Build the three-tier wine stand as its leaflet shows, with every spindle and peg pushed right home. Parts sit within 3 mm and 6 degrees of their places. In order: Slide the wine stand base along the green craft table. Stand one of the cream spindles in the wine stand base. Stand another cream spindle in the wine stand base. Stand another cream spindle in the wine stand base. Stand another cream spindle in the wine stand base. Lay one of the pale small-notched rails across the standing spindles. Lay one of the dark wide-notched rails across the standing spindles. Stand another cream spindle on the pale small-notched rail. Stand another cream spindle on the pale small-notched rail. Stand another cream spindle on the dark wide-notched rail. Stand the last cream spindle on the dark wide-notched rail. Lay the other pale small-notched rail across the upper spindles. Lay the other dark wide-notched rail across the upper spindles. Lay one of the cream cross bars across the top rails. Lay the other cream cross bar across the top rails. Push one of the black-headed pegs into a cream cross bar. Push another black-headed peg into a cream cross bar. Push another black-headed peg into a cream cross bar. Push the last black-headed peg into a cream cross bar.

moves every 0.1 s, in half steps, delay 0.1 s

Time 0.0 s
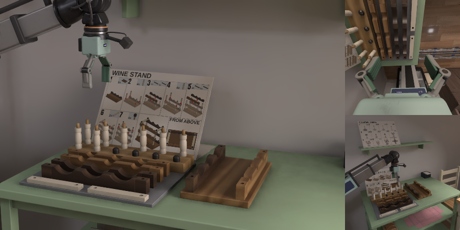C513 R445563588500600500466500406096e422515593

hold
R500496500
R500484500e500484500
R500468500e500468500
R500450500e502450500
R500438500e500438500
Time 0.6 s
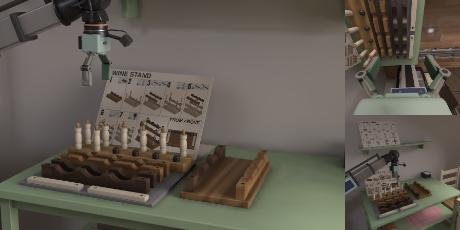C513 R445559588500600500466500406096e422510593

R500436500e502436500
R500438500e502440500
R500442500e500442500
R500444500e500444500
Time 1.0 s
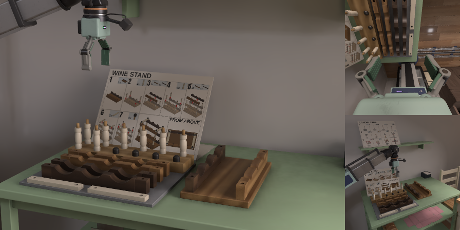C513 R445549588500600500466500406096e422499593

R500448500e500448500
R500450500e500450500
R500450500e500450500
R500456500e500454502
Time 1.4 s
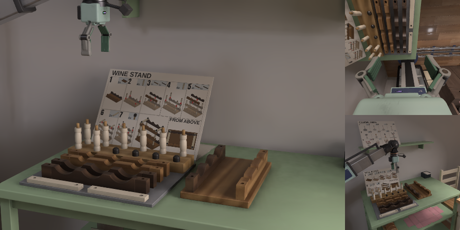C513 R445539588500600500466500406096e422491593

R500470500e500468502
hold
hold
hold
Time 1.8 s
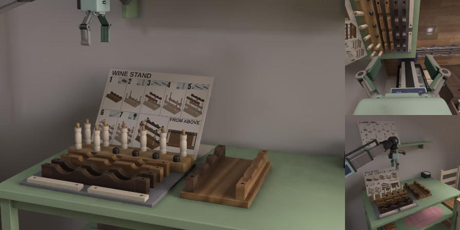C513 R445535588500600500466500406096e422487593

hold
R508504502501494502460
R520514503501488504460
R540532506502478507460
R554548507502468509500
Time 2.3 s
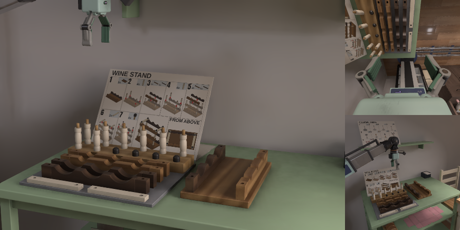C513 R447536589498600500470500405091e426488593

R568562508503462511464
R574568510503456513500
R576572510501456515500
R578572511499454514500
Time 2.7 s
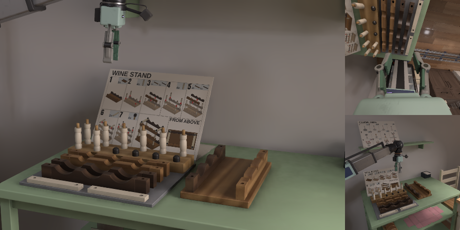C513 R458547590491600501492500400046e442498594

R578572511499454514500
R578572511499454512500
R578572511497454512500
R576572510497454514500
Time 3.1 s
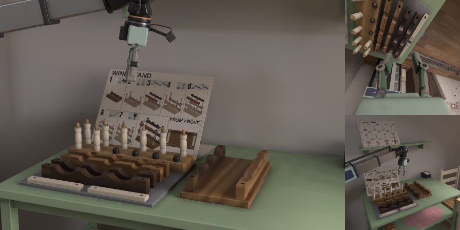C513 R472559592483599497519500402046e459509598

R576572508495454513500
R578574509495454513500
R578572511493454511500
R578572511493456511500
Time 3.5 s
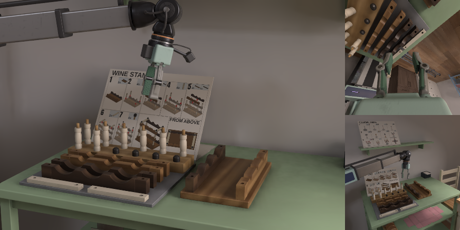C513 R483570593478597490542500409046e471518602

R578572509491456510500
R578572509491454510500
R578572509489454510500
R578572509489454510500
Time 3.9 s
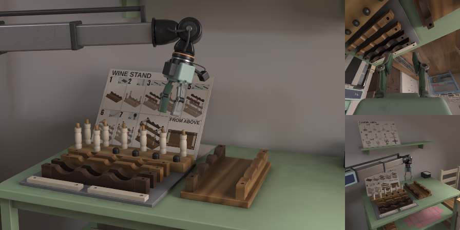C513 R496583595475595479565500424046e486530608

R580574509487454509500
R578574509488454507500
R574574508488456505500
R568572508488460505500
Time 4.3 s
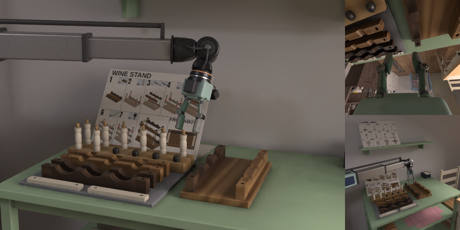C513 R510595596477591467583500444046e498543616

R550568506491468504500
R534558504493478502500
R516536502
R506516501498494500500
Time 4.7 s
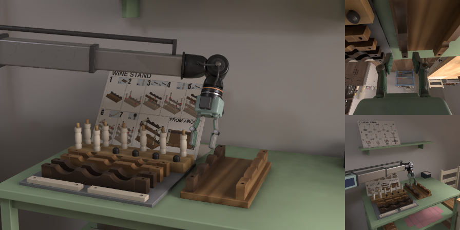C513 R520607597482589457592500462046e505554621

hold
hold
hold
R500524502
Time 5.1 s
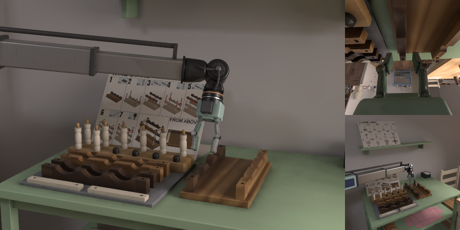C513 R520609597483588456593500464046e505557622

R499548504
R499572504
R500580502
R500572500
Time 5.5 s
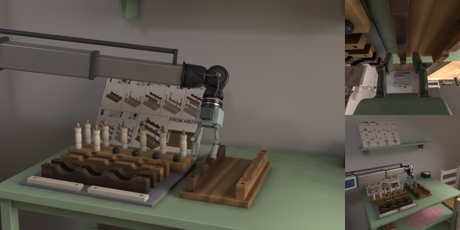C513 R520615597483588456593500464046e505562622

R500558500
R500534500
R500516500
hold
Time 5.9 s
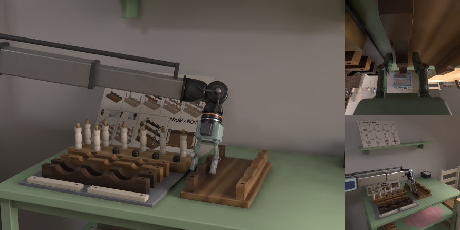C513 R520626597483588456593500464046e505572622

hold
hold
R500500500500500498460
R500500500500500500460
R500500500500500500460
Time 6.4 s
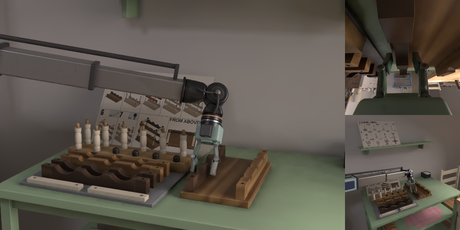C513 R520627598484588456593499464046e505572622

R500500500500500500460
R500500500500500500471
hold
R500500498
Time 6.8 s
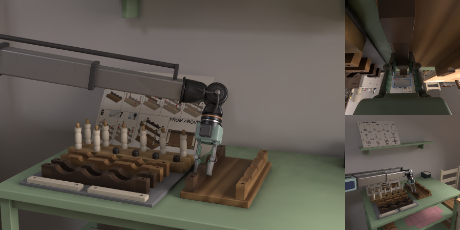C513 R520627598484588456593500465024e505572622

R496500493
R492500484
R483500469500502500500
R474500455
R466500444
R460500437
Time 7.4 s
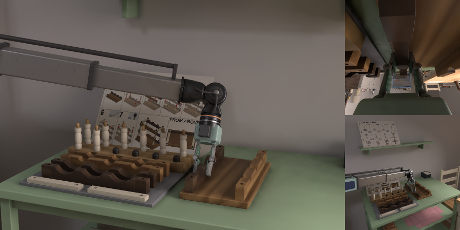C513 R518627595484589457594500466023e502572618

R459500432
R459500432
R462500437498506500500
R463500440
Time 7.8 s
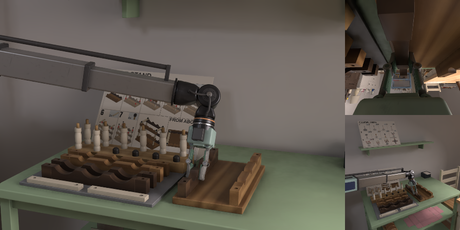C513 R513627586484589458594501466024e497572610

R470500447
R474500456
hold
R488500481496506499500
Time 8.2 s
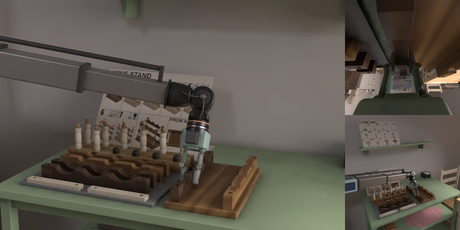C513 R509627579484589458594501465024e493572604

hold
hold
R500500500500500500500
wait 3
R500500500500500500516
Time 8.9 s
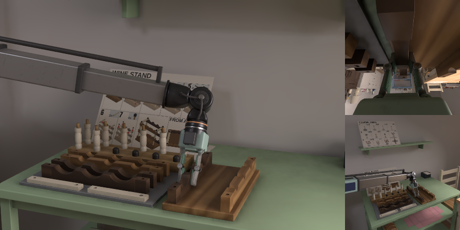C513 R508627577484589458594501465024e493572604

hold
hold
hold
R500498500
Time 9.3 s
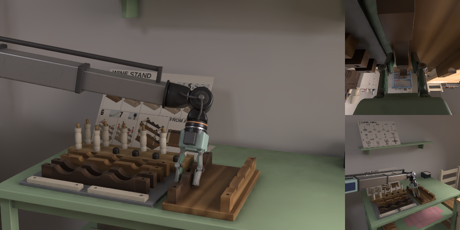C513 R508627578484589458594501465040e493572604

R500484500498502500500
R498466500
R498440508502504499500
R499420522511504497500
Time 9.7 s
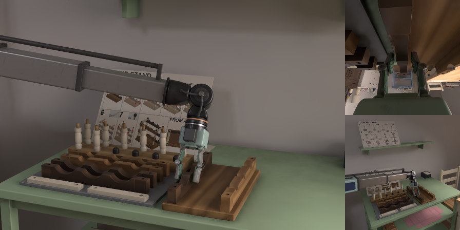C513 R508623578483589457593500464040e493570604

R499416553522508493500
R497426586531512489500
R496440608535516484500
R494452616537520482500
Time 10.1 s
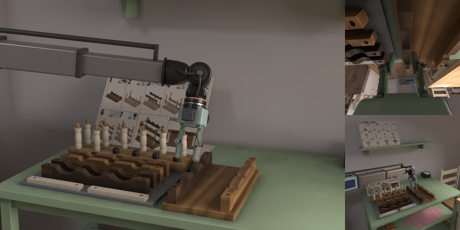C513 R508609590487595473591501458040e490553607

R496456618538520480500
R495460620538520480500
R497458621536520480500
R496458618536520478500
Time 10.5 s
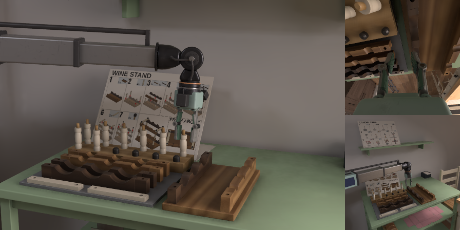C513 R507601610496600494585500448040e484544614

R496464616534520478500
R496470610532518479500
R497488588525514481500
R498508559518510486500
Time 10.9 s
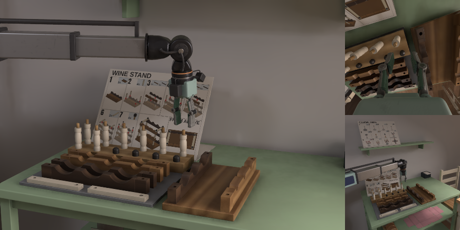C513 R506596627508599511580500440040e478540620

R500516533510506492500
hold
R501504504
hold
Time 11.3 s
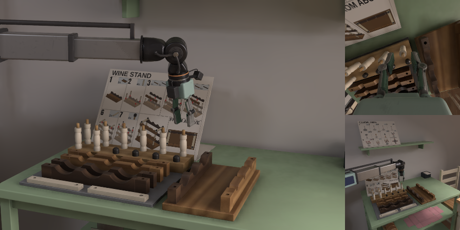C513 R506598633513598516578500437040e474542624

hold
hold
hold
R500500498
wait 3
R499522498
R499546498500502500500
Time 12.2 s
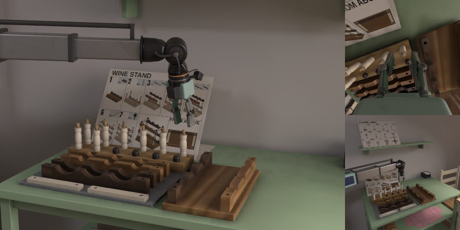C513 R506598633513598516578500437040e474542623

R499574498
R499586498
R500580500
R500568500
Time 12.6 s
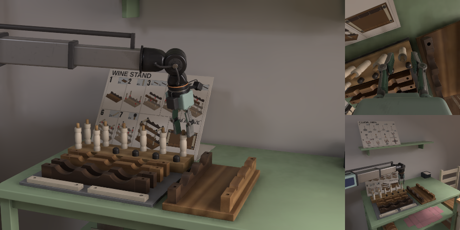C513 R506610632513598516577500436040e474554623

R500542500
hold
hold
hold
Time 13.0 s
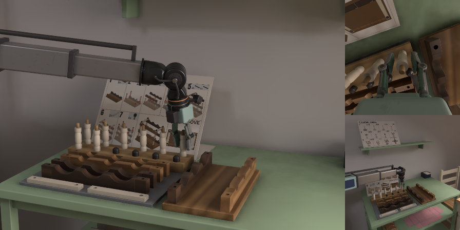C513 R506617632513598516577500436040e474559623

R500500500500500500460
hold
hold
hold
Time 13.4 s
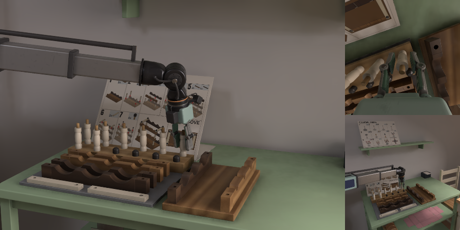C513 R506617632513598516577500436021e474559623

hold
hold
R500496500
R500482500
R502464500
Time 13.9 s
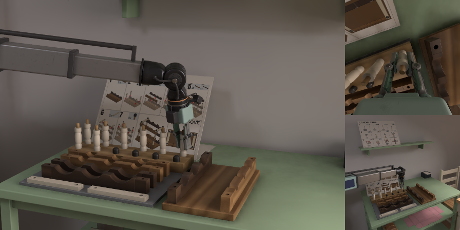C513 R506617632513598516577500436020e474559623

R512440495
R527424490500502500500
R557428479
R582442469500504500500
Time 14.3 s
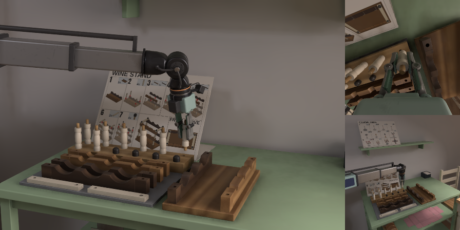C513 R510605631514598516577500436020e478548622

R602464461500504500500
R611478457500506500500
R612490455
R612496453500506500500
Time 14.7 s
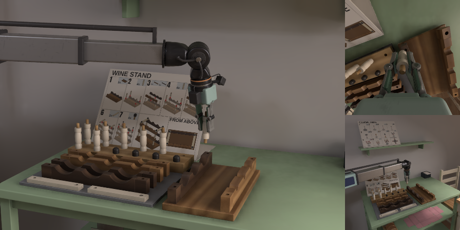C513 R528600624514598516575500434020e496544616

R614500454
R614500456500506498500
R609506457500506498500
R599512458
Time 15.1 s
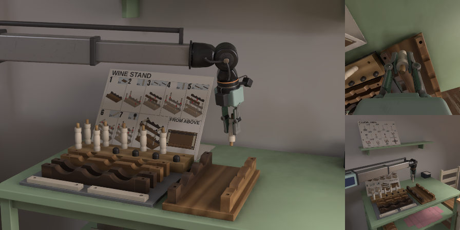C513 R545600617514598515573500432020e510544610

R574522469500504500500
R547528483
R522522493
hold
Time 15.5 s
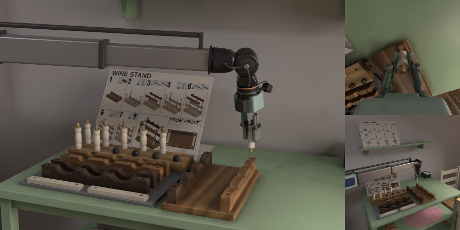C513 R557604612514598515572501430020e524547605

R500504498
hold
R500500500
hold
hold
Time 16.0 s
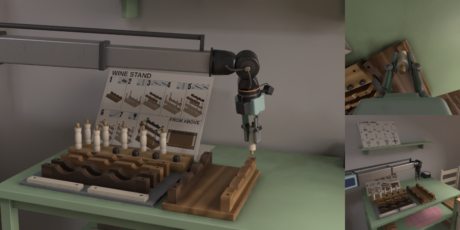C513 R558605612514598515571500430020e524548605

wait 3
R500508500
R500518500
R500524500
R500524500
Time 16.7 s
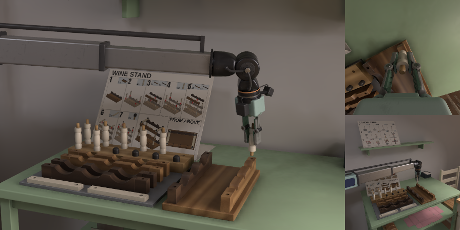C513 R558607612514598515571500430020e525549605

R500524500
R500524500
R500524500
R500520500
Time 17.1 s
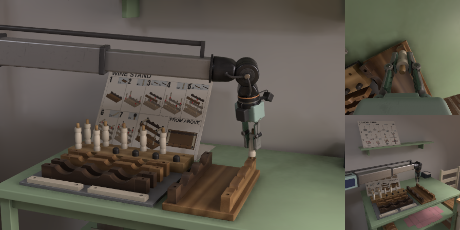C513 R558611612514598515571500430020e525553605

R500514500
hold
hold
R500504500500500500520
